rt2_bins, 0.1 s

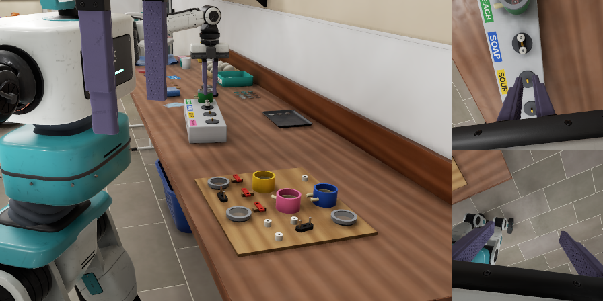R 357 -362 392, 0 0 -100, 0 -100 0, 128. L 148 731 141, 0 0 -100, 93 36 0, 19. Base. Camera 575 -839 531, -21 91 -35, 97 23 1

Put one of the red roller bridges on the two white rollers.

0 128 128 128 128 128 128 0 136 110 128 128 128 129 216 128 128 128
